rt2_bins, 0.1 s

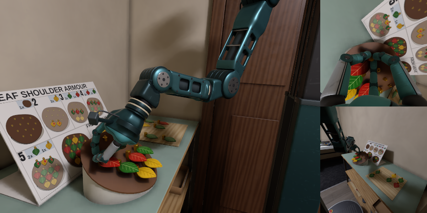R 421 425 119, 66 6 -75, 44 -84 32, 8, tips 0 -16 152, 6 3 152, -12 7 151. Base. Camera 99 794 356, 38 -90 -22, -92 -40 5

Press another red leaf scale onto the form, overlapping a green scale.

0 128 128 123 128 128 128 255 128 129 128 127 127 127 129 128 127 128 128 128
